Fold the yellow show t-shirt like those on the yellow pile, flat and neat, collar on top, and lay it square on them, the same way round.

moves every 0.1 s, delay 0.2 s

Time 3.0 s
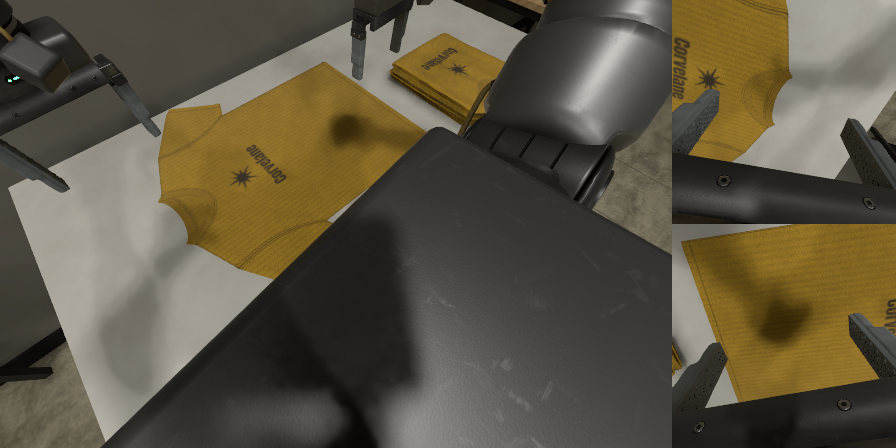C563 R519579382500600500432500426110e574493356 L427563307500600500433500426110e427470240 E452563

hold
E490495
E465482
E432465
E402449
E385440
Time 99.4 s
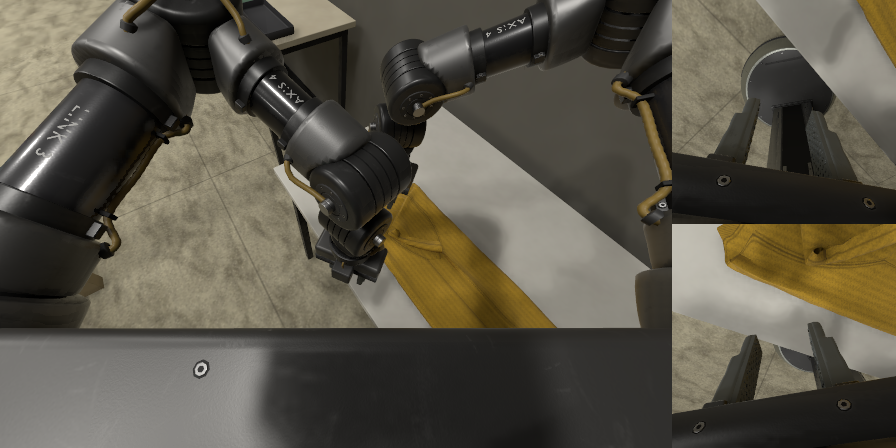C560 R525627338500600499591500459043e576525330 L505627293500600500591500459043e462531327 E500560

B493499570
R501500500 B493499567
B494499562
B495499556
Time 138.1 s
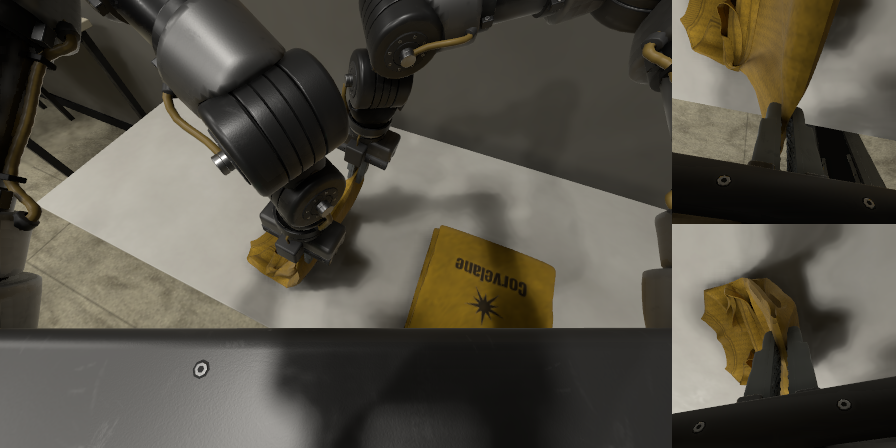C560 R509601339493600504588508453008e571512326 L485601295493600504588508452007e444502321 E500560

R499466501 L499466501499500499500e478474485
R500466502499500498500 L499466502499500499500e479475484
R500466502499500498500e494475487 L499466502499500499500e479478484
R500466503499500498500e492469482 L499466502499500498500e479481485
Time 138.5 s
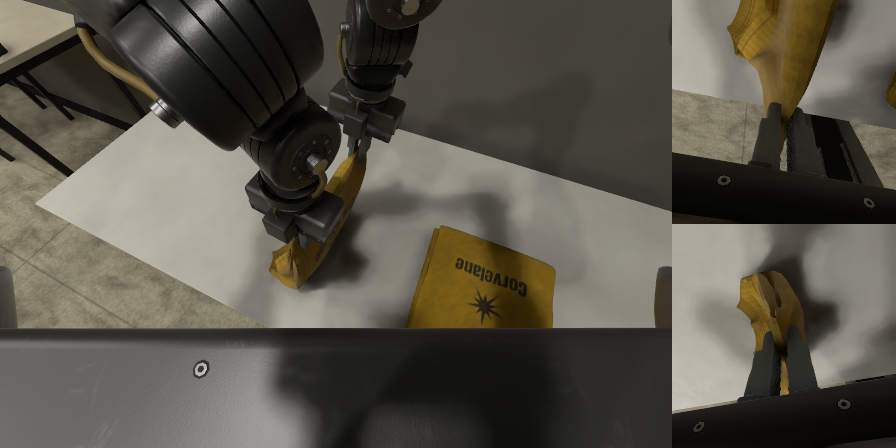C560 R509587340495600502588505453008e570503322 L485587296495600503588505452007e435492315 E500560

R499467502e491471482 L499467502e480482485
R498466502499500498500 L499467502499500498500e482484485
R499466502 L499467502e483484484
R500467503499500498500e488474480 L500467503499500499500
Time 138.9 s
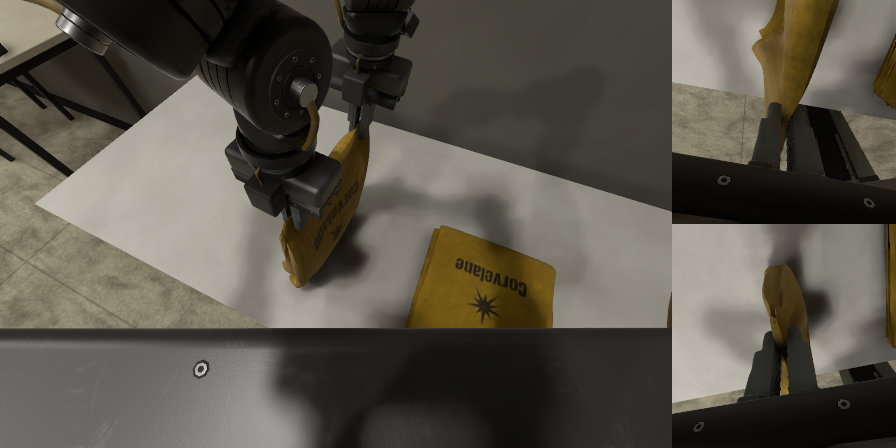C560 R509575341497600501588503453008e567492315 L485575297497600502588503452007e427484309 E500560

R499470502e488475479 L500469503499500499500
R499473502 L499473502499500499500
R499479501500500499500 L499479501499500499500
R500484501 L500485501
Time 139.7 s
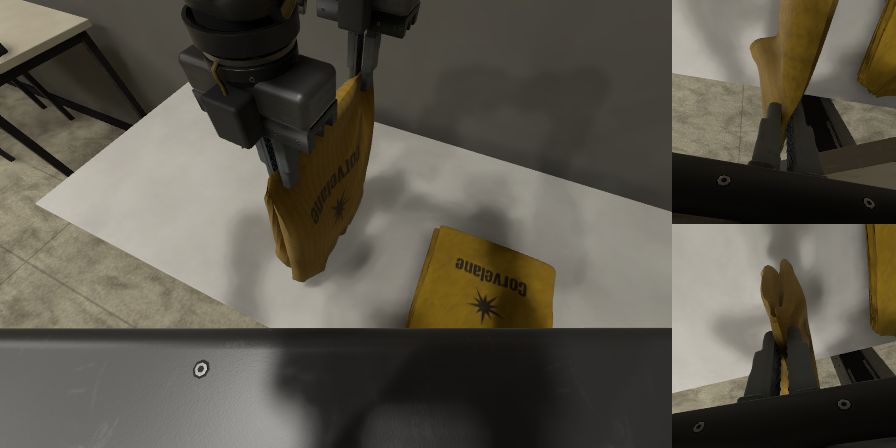C560 R508557342500600500588500452008e561481306 L484557298500600500588500452007e421478301 E500560

hold
hold
hold
hold
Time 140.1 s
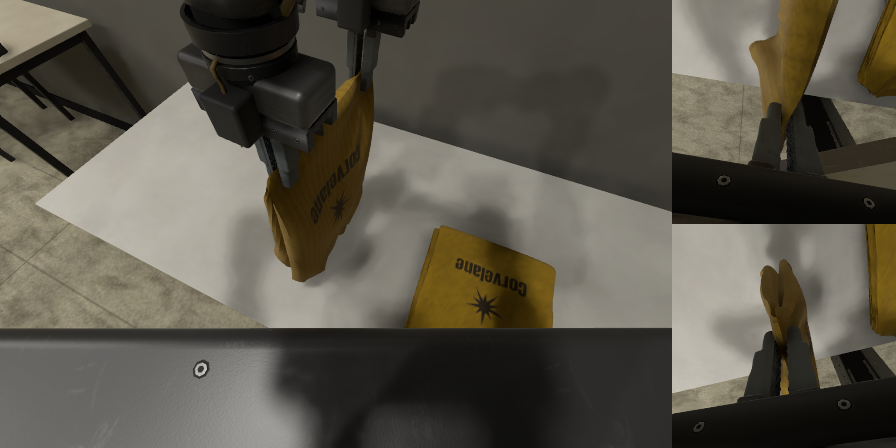C560 R508557342500600500588500452008e561481306 L484557298500600500588500452007e421478301 E500560

hold
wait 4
R502498498499502499500 L499498500500502499500
R504496496499504499500 L498496499500504499500
R506494492499506499500e505493493 L496494498499506499500
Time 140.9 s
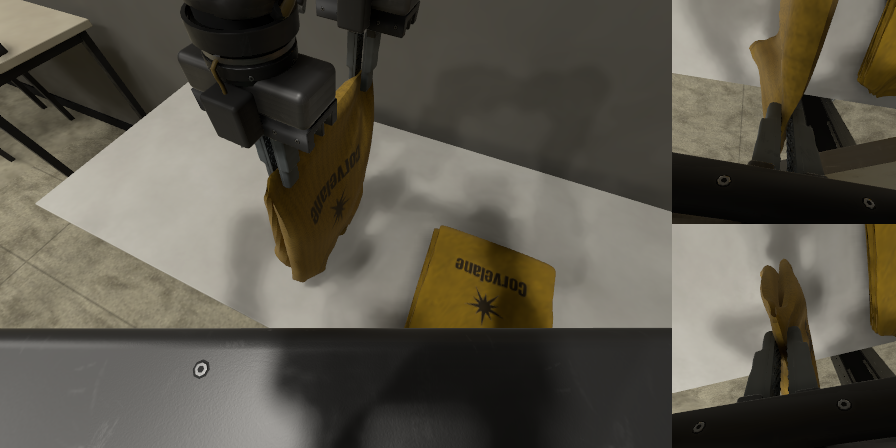C560 R508557342500600500588500452008e561481306 L484557298500600500588500452007e420478301 E500560

R508492489499508499500e506489489 L495492498499508499500
R509491488499509499500e507490489 L494491498499509499500
R508492487499509499500e508493492 L494492497499510499500
R507493487499509499500 L494493497499510500500
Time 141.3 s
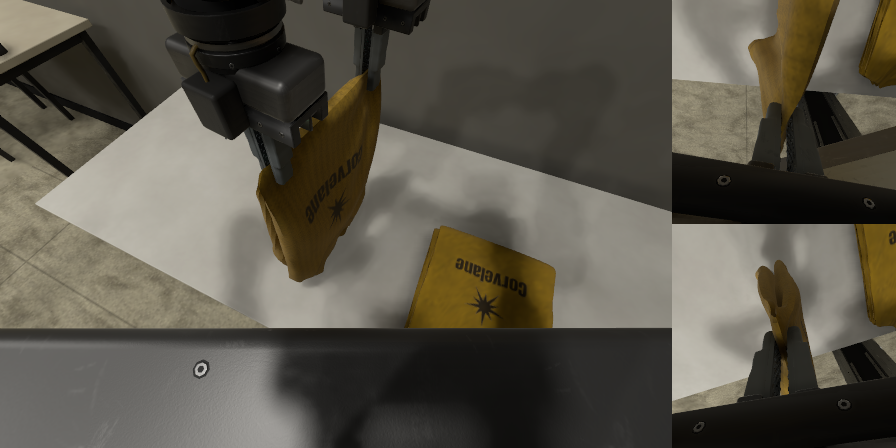C560 R511554338501600499581498442008e563477302 L482554298502600499581498442007e417477300 E500560

R507492487499509499500 L494493498499509500500
R508492487499510499500e508492491 L495492498499509499500
R508493486499510499500e507490487 L496492497499509499500
R507493485499509499500 L496493496499510499500
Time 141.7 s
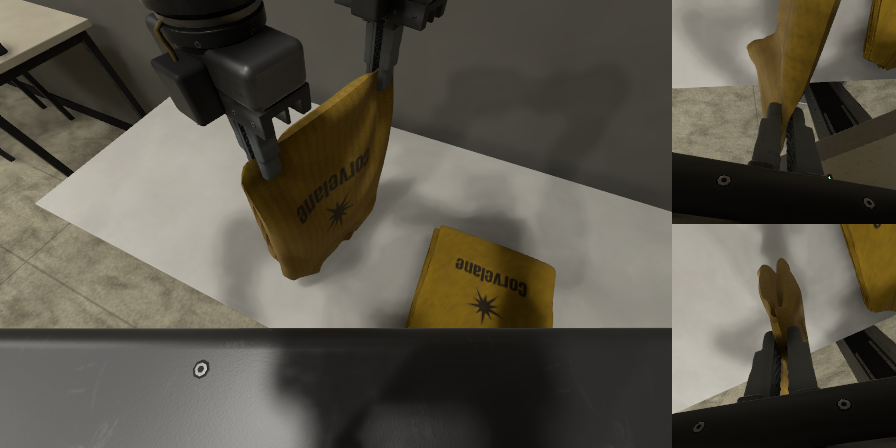C560 R514552334502600498574497433008e567475300 L480552297502600497574497433007e414476298 E500560

R506493484499509499500 L495493496499509499500
R506493484499509499500 L495493496499509499500
R506494485499509499500 L496494497499509499500
R507494485499510499500 L497495497499510499500
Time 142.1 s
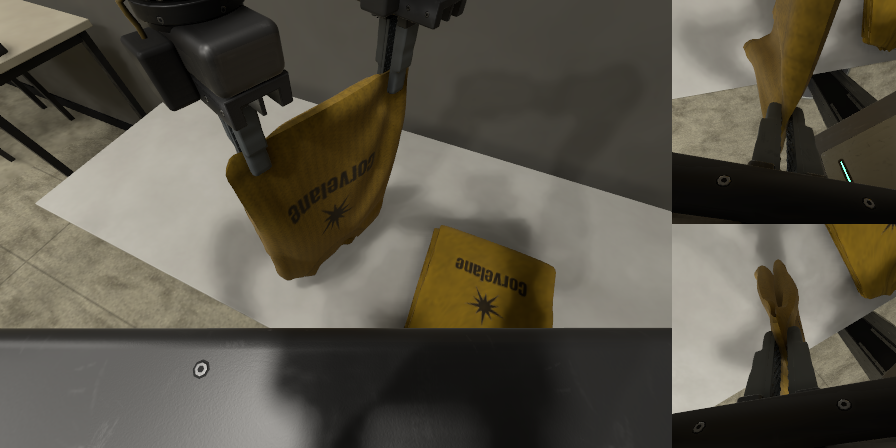C560 R517549327503600496564495423008e570472296 L478548295503600496564495423007e411476296 E500560

R506494484499510499500 L497494496499510499500
R506494483498509499500 L497494495499509499500
R506494483498509499500 L498494495499509500500
R505495483499510499500 L498495495499510500500
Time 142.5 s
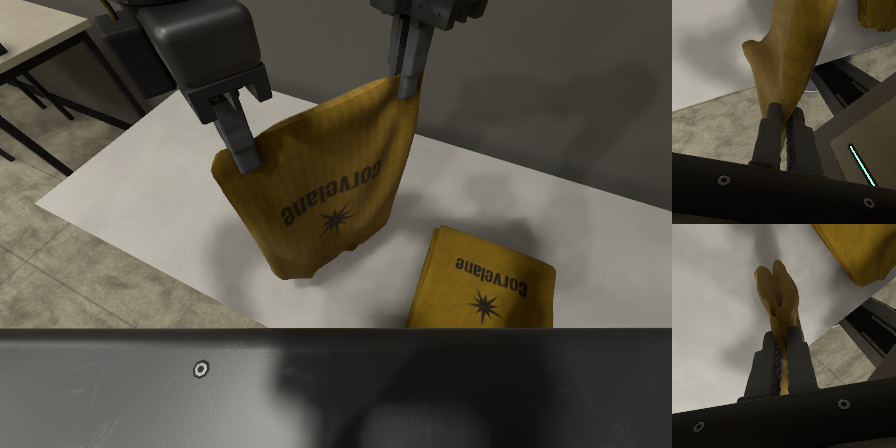C560 R519546320504600494554493416008e574472294 L477546294504600494553493416007e408476295 E500560

R505495483499510499500e510496493 L498495495499510500500
R505495482499509500500e510494490 L498495494499509499500
R505495481498509500500e511495491 L498495494499509499500
R504495480498509500500 L497496494499509500500
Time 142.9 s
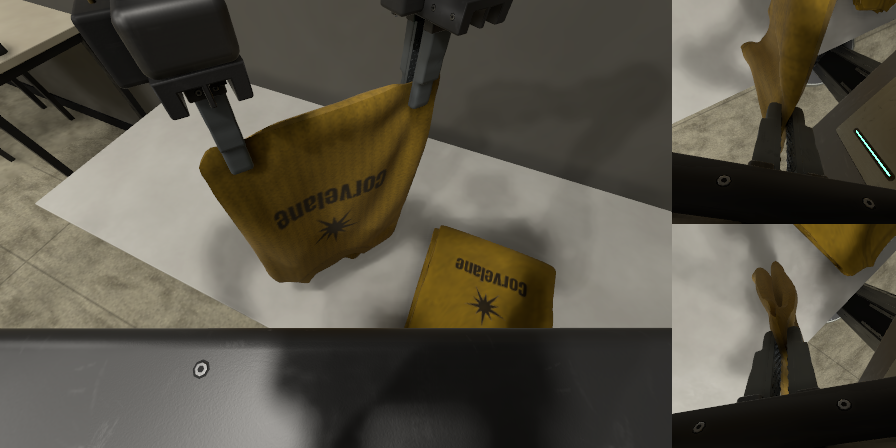C560 R521545313503600493542492410008e578470291 L476544292504600492542491410007e407475293 E500560

R504495480498510499500 L498496494499510500500
R504496480499510499500 L498496494499510500500
R503496479499509500500 L498496494499509500500e498497494
R502495478499509500500 L498496494499509500500e498497494
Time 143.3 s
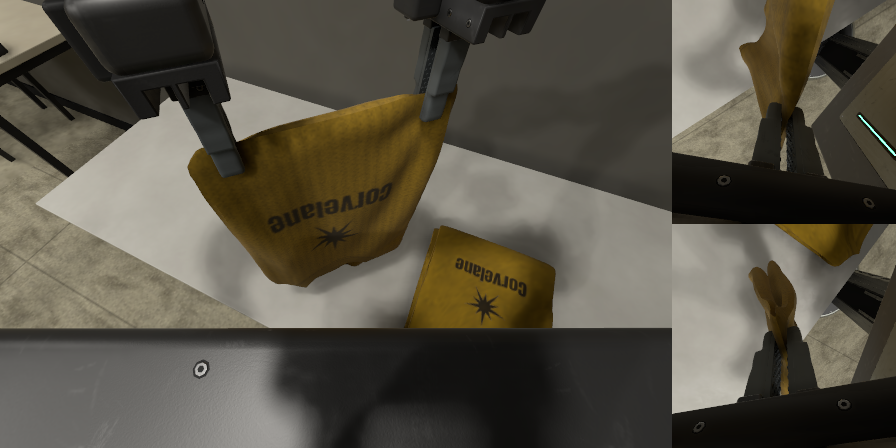C560 R523543307503600491531490406008e582470290 L475543290503600491531490405007e407474292 E500560

R503496477498509500500 L499495494498509500500e499497495
R503496477498510499500 L499495493498510500500
R502497477498509500500 L499496493499509500500
R501496477498509500500 L499497493499509499500
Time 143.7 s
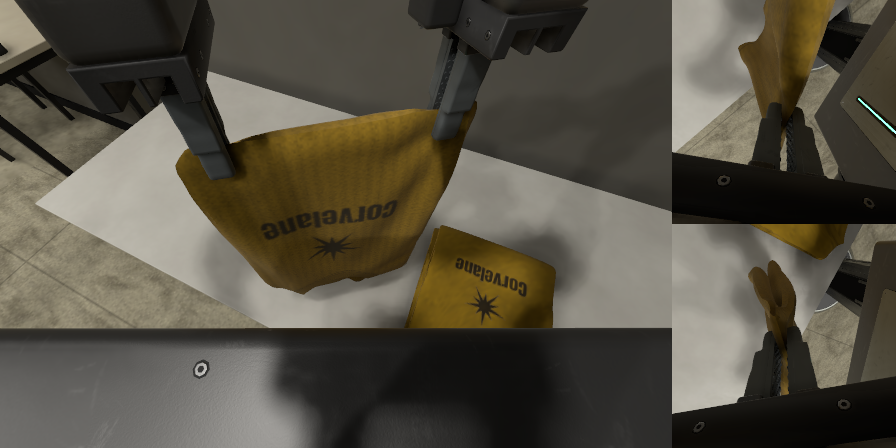C560 R524541298502599489519489402008e587470288 L475541288502599488519488403007e406473290 E500560

R502496476498509500500 L499497493499509499500
R501497477498509499500 L499498494499509500500
R501498479499508499500 L500498494499508500500
R501498484499506500500 L500498495499506500500
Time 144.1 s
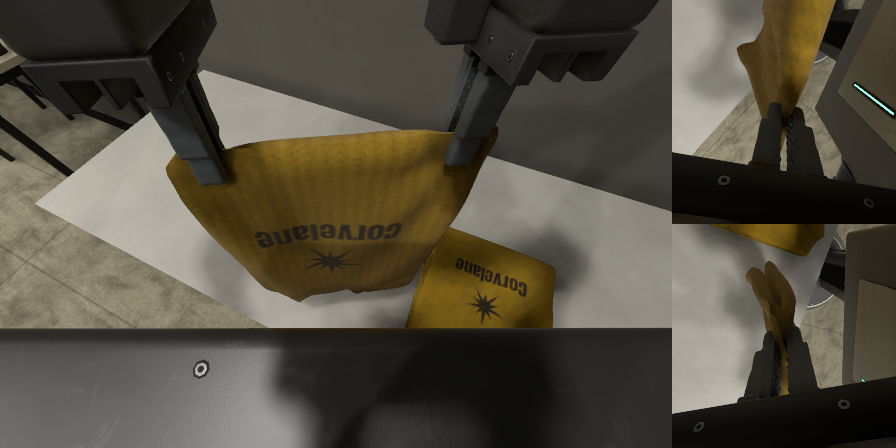C560 R524540287501599487505487401008e590471288 L474540285501599487505487401007e406473290 E500560

R501498488499505500500 L500498496499505500500
hold
R500500498
hold
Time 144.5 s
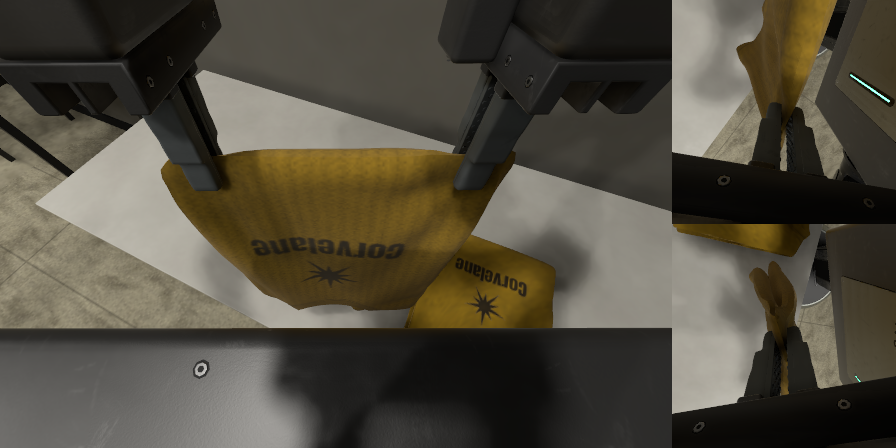C560 R524540283501599486500486401008e592471288 L474540283500599486500486401007e406472289 E500560

hold
hold
hold
hold
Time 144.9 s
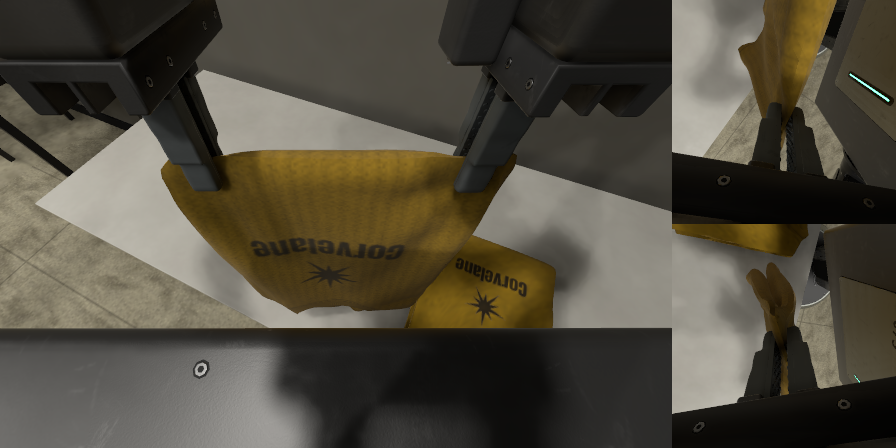C560 R524540283501599486500486401008e592471288 L474540283500599486500486401007e407472289 E500560

B497500505
B491500517
B485500532
L498499496 B479499546
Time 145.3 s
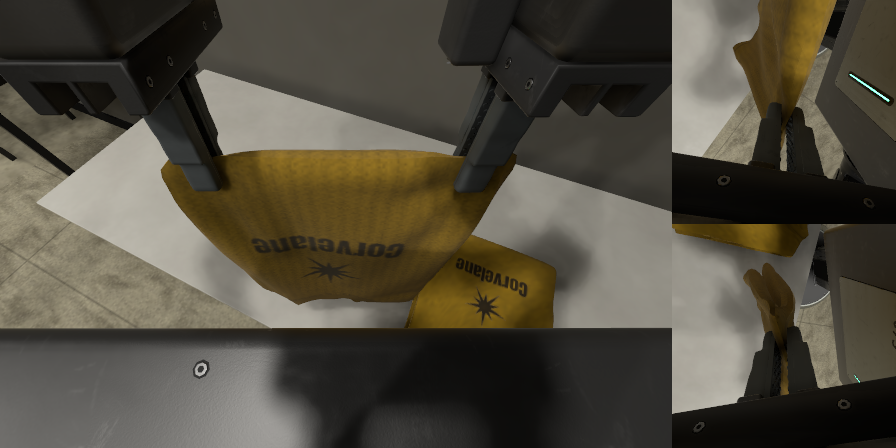C560 R524540283500599485500485401008e592471286 L474540283500599486500486401007e407472290 E500560

R497499496 B473499558
B468498567
R499499498 B465498573
B462497578
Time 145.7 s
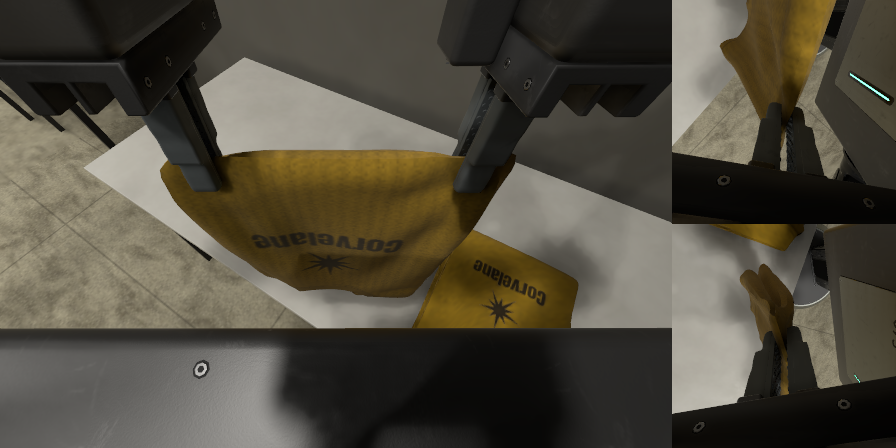C560 R524540283501599486500486401008e592471288 L474540283500599486500486401007e407472289 E500560

R501499499 B462497578
B462497577
R500500499500499501500 L500500499 B465497572
B467498567
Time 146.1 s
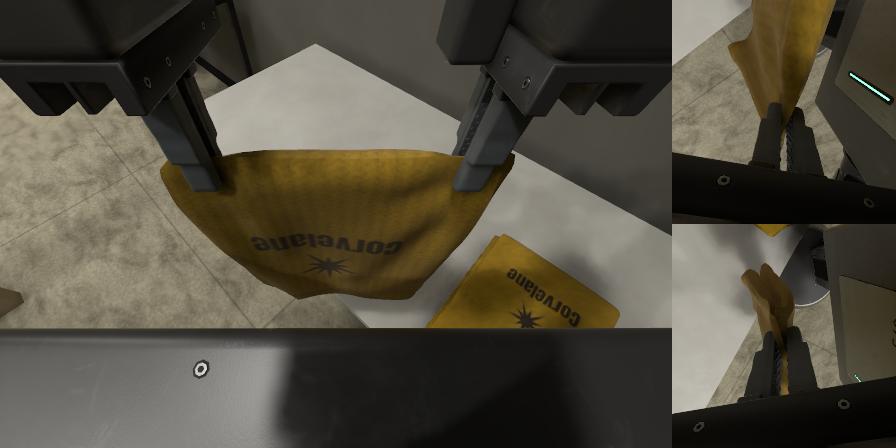C560 R524540283501599486500486401008e594471287 L474540283500599486500486401007e409472294 E500560

B472498557
R502500501500500500500 B477499546
Re500497496 B483499534
R502500502 B489499520
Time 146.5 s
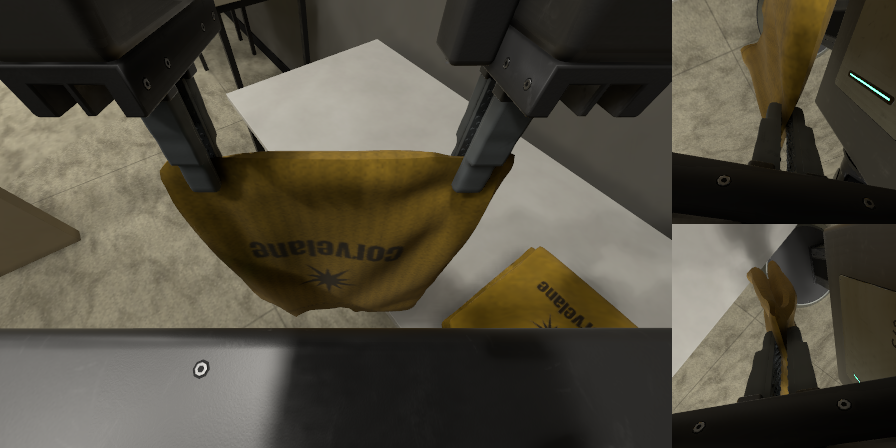C560 R524540283500599486500486401008e593472288 L474540283500599486500486401007e407472292 E500560

hold
L502500502 B498500495
B497500484
B493500474
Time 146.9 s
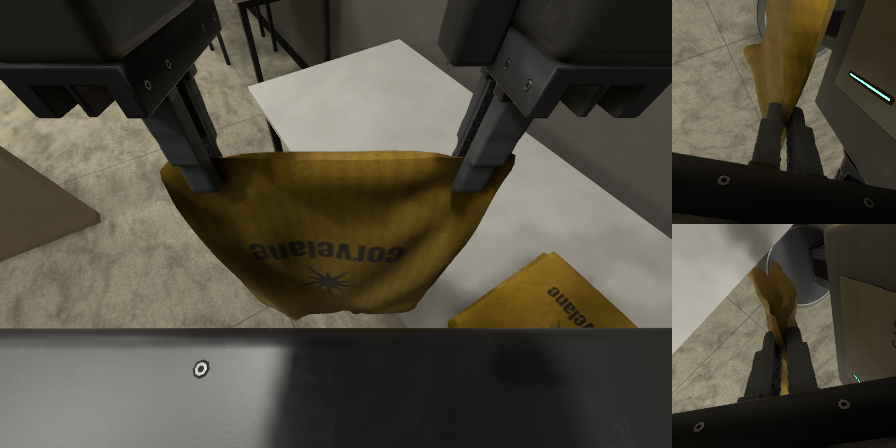C560 R524540283500599486500486401008e592471288 L474540283500599486500486401007e406472289 E500560

B490500465
R501499496 B487500456
R501499497 L501499498 B485500447
B483501439
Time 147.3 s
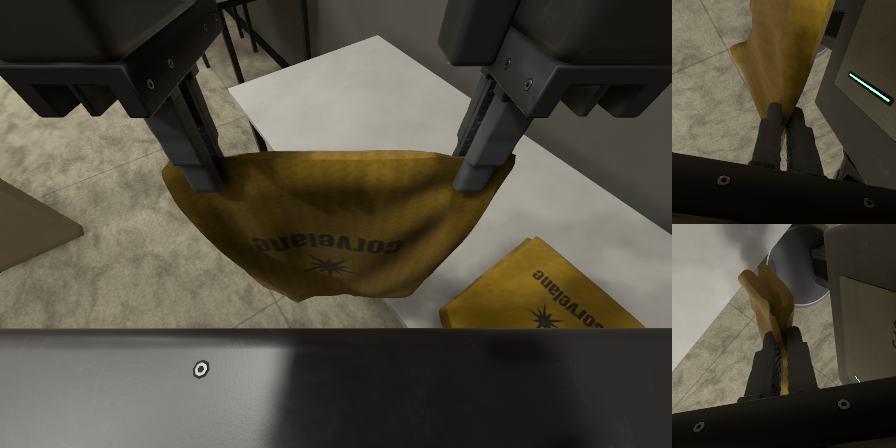C560 R524540283500599486500486401008e592471287 L474540283500599486500486401007e407472289 E500560

B481501432
R501500500500501500500 B479501428
R501499498 B477501423
B476501417
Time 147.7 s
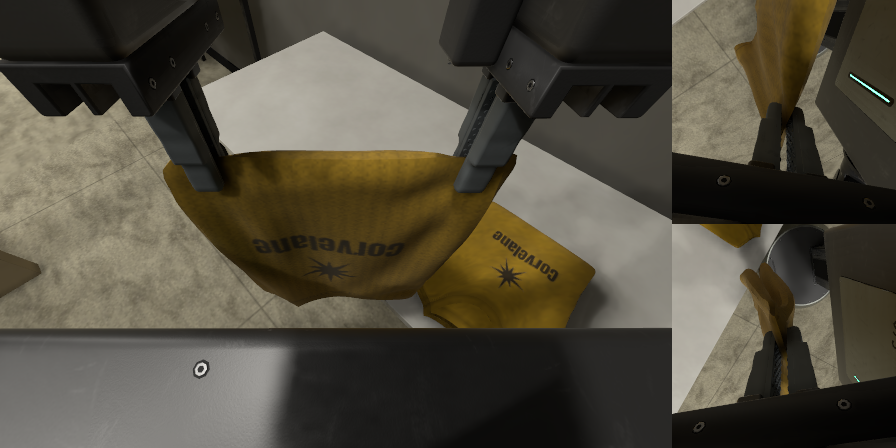C560 R524540283500599486500486401008e590471290 L474540283500599486500486401007e405472288 E500560

B476502414
B476502412
B476502414
B475502415
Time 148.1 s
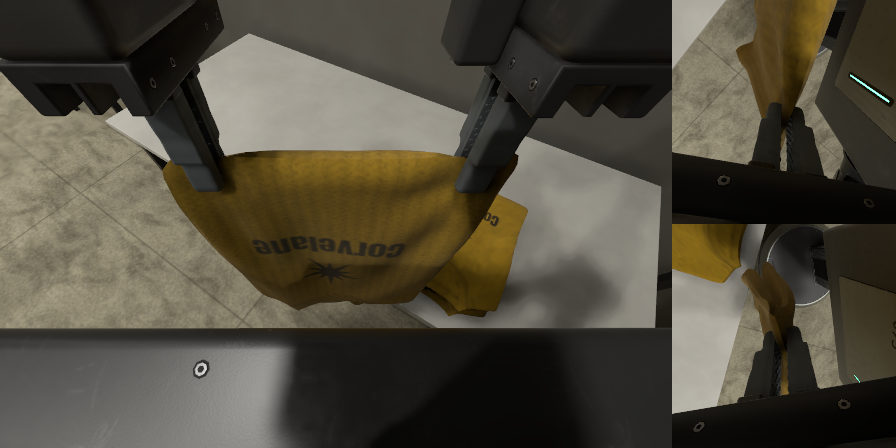C560 R525540283500599486500486401008e592471287 L474540283500599486500486401007e407472290 E500560

B476502419
B477502422
B479502427
B481501433
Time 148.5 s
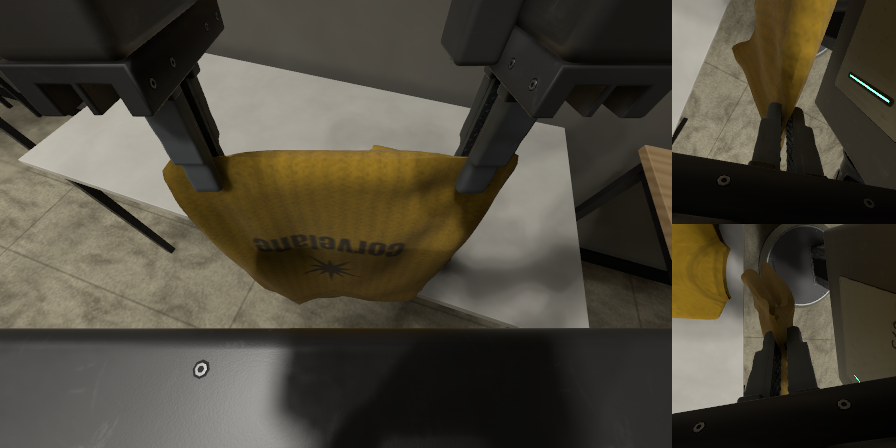C560 R525540283500599486500486401008e591471291 L474540283500599486500486401007e405472289 E500560

B482501439
B484501446
R499500500 B487501454
B490501465
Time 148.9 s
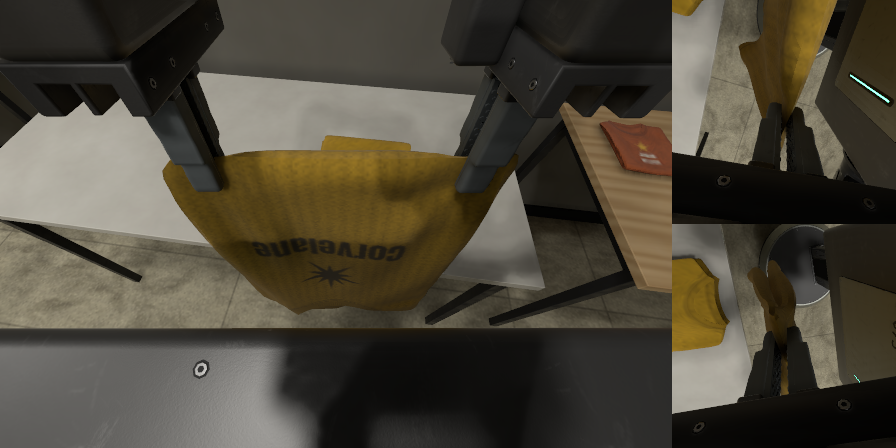C560 R525540283500599486500486401008e591471289 L474540283500599486500486401007e406472289 E500560

R499500501 B492500475
B495500484
R498500501 L498500501
L498500500
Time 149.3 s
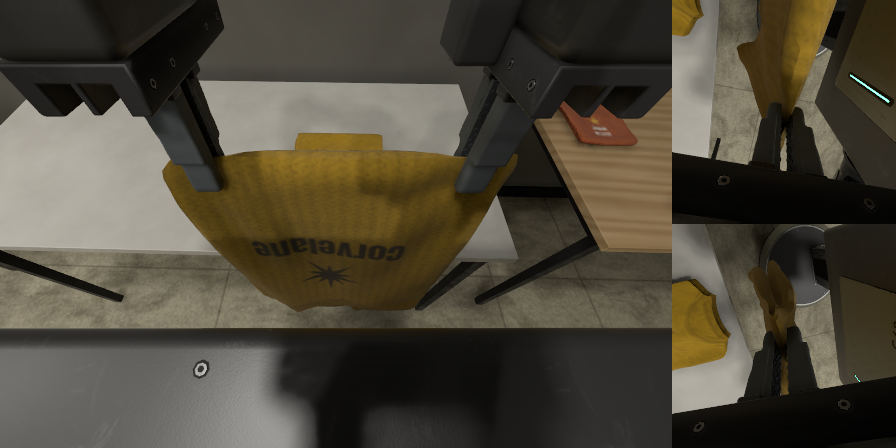C560 R524540283500599486500486401008e592471287 L474540283500599486500486401007e407472290 E500560

hold
hold
hold
hold
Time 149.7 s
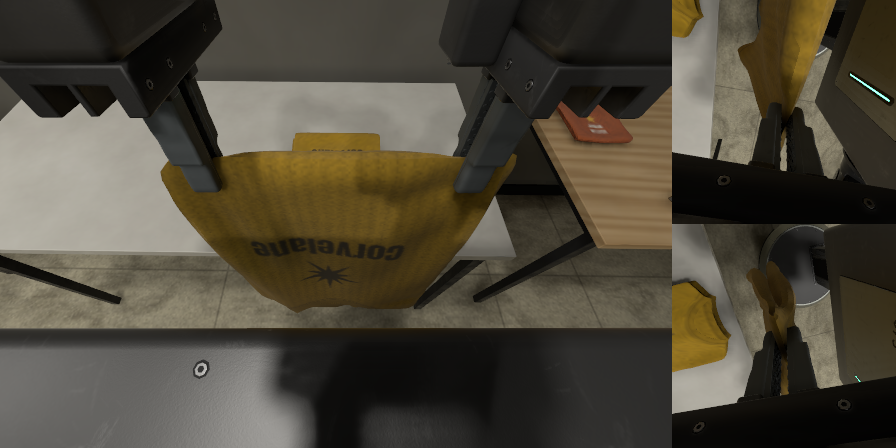C560 R524540283500599486500486401008e592471287 L474540283500599486500486401007e407472289 E500560

hold
hold
hold
hold
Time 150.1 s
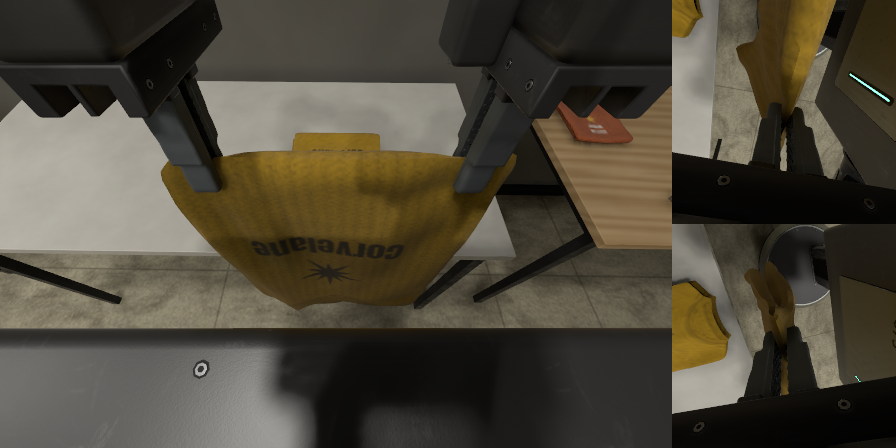C560 R524540283500599486500486401008e592471287 L474540283500599486500486401007e406472289 E500560

hold
hold
hold
hold
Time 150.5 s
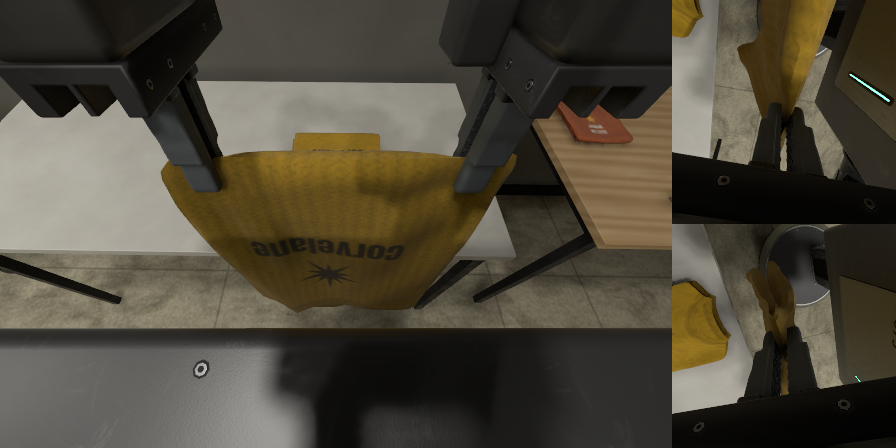C560 R524540283500599486500486401008e592471287 L474540283500599486500486401007e406472290 E500560

hold
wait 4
B501500500
B509500499
B523500498
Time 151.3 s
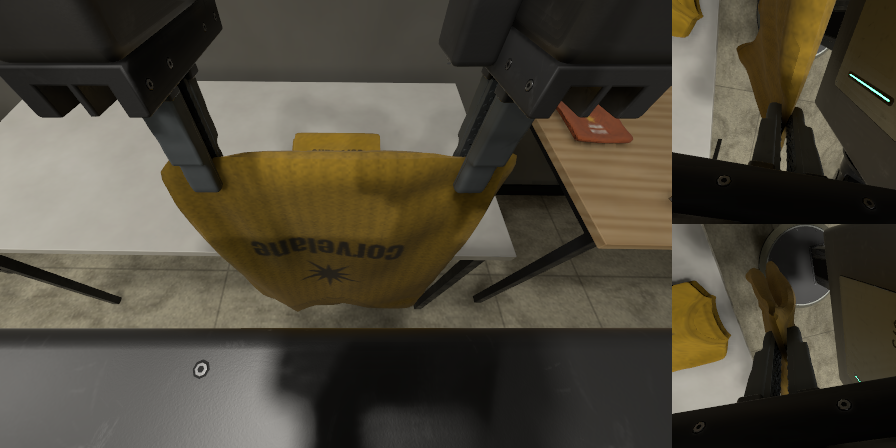C560 R524540283500599486500486401008e592471287 L474540283500599486500486401007e406472290 E500560

B538500498
B550500497
B557500497
B559500496
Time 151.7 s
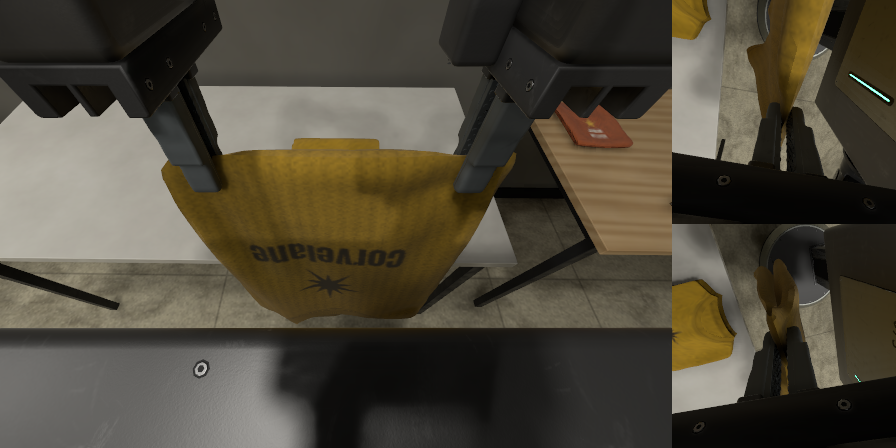C560 R524540283500599487500487401008e592471292 L474540283500599487500487401007e407472294 E500560

B556500496
B548500496
B535500498
B520500499
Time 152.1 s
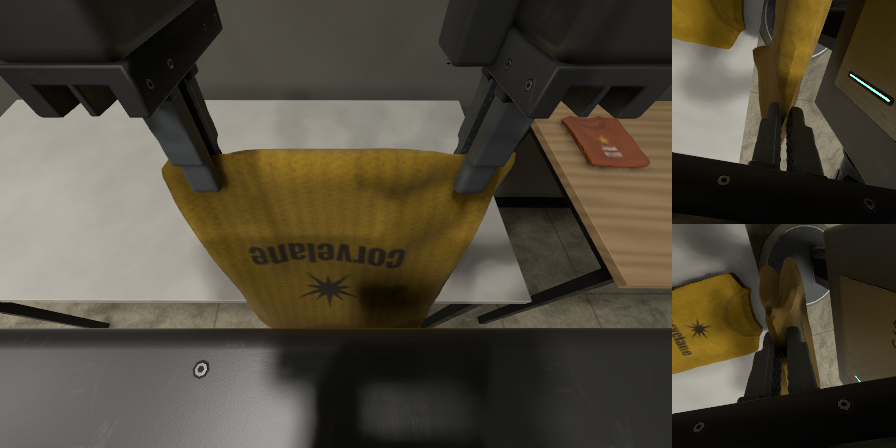C560 R524540283500599485500485401008e592471286 L474540283500599486500486401007e406472288 E500560

hold
hold
hold
hold
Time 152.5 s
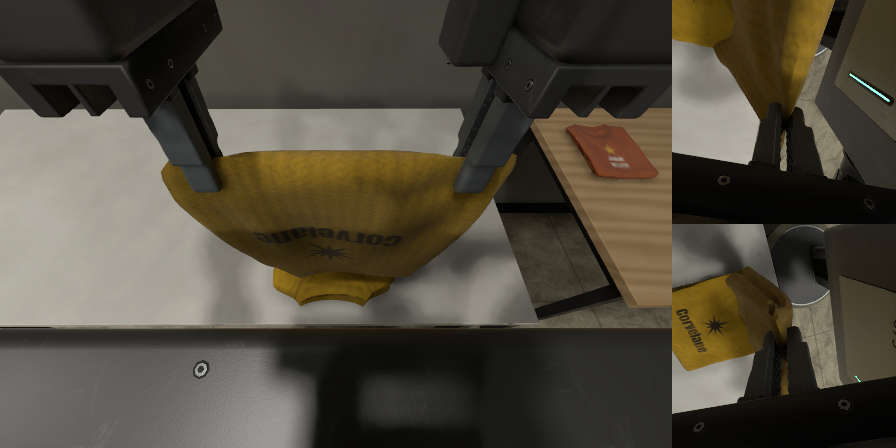C560 R524540283500599486500486401008e592471287 L474540283500599486500486401007e406472289 E500560

hold
hold
hold
hold
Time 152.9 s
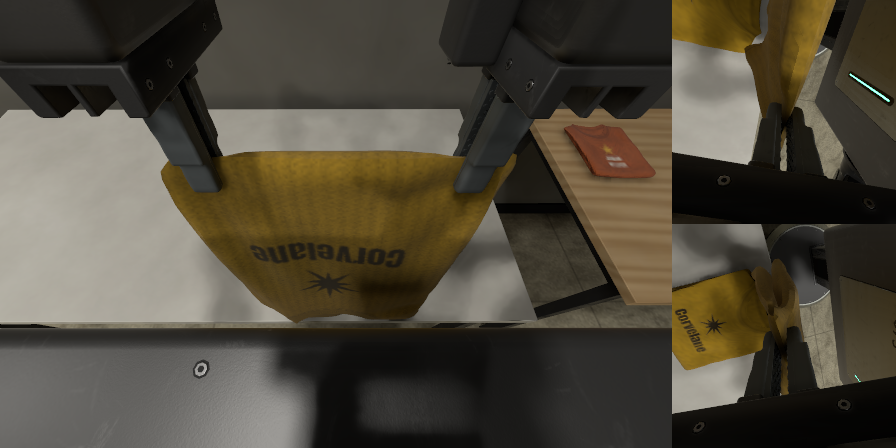C560 R524540283500599486500486401008e592471287 L474540283500599486500486401007e406472289 E500560

hold
hold
hold
hold
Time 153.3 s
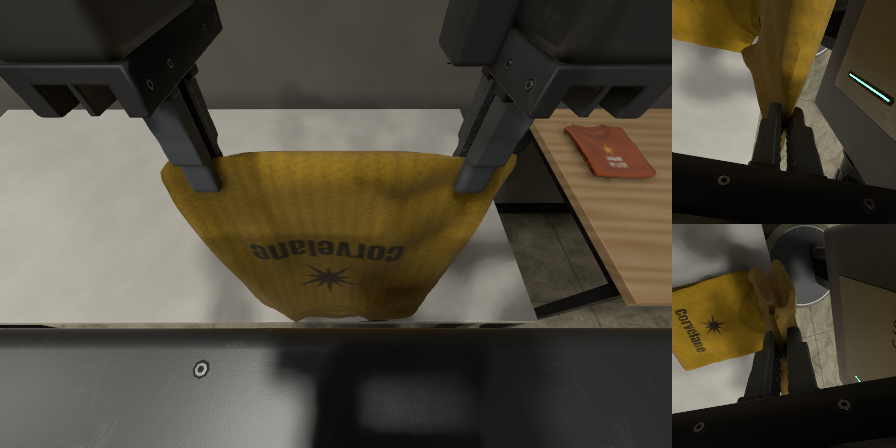C560 R524540283500599486500486401008e592471287 L474540283500599486500486401007e406472290 E500560

R500500500 L500500500
R500504499e500504500 L500504499e500504500
R500512499e500512500 L500512499e500512500
R500521500e500520501 L500521500e500520501
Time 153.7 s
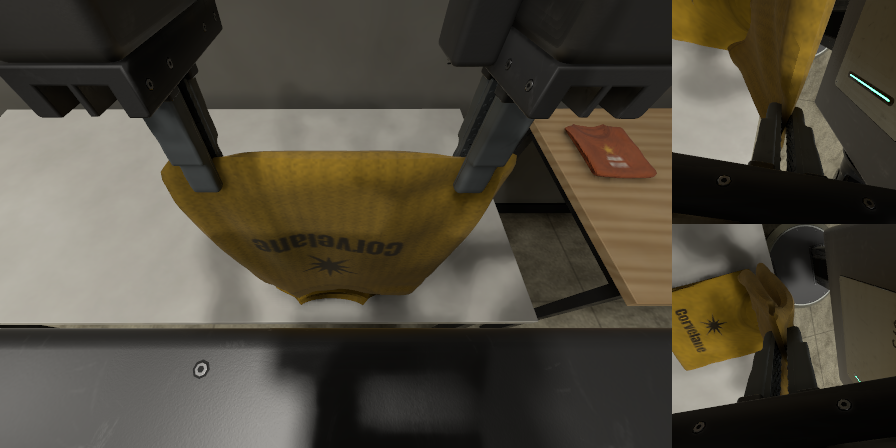C560 R524540283500599486500486401008e592472287 L474540283500599486500486401007e406473289 E500560

R500526501e500525503 L500526501e500525503
R500527501e500525503 L500527501e500525503
R500525500e500524502 L500525500e500524502
R500522499e500522500 L500522499e500522500
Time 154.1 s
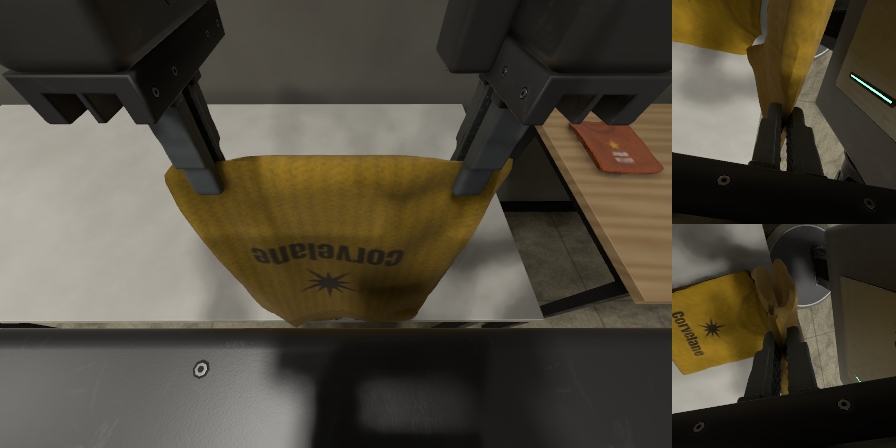C560 R524541283500599486500486401008e592472288 L474541283500599486500486401007e407473290 E500560

R500517499e500520497 L500517499e500520497
R500510499e500514495 L500510499e500514495
hold
hold
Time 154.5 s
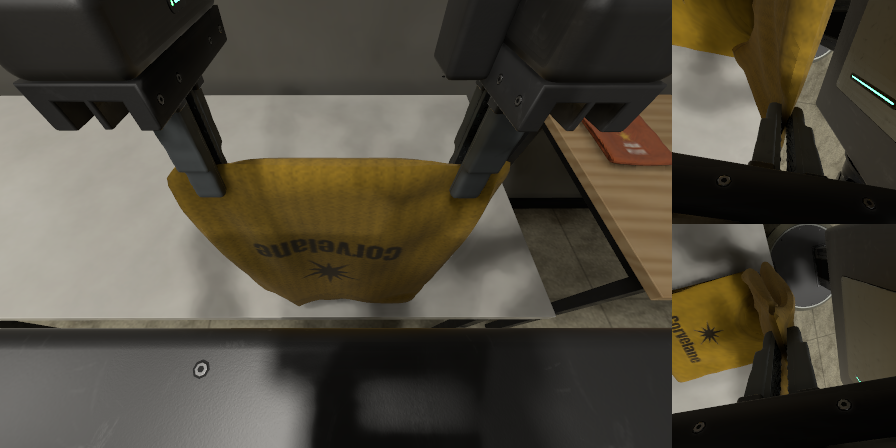C560 R524540283500599486500486401008e592471287 L474540283500599486500486401007e407473290 E500560

hold
hold
hold
hold
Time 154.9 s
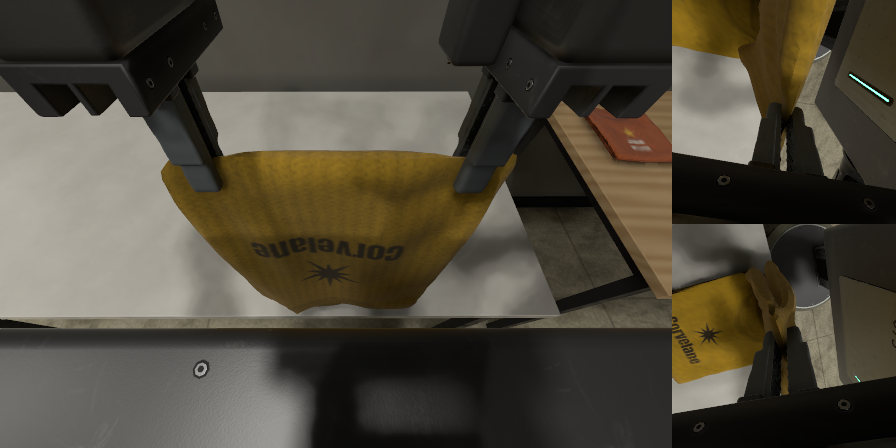C560 R524540283500599486500486401008e592471287 L474540283500599486500486401007e407472290 E500560

hold
hold
hold
hold
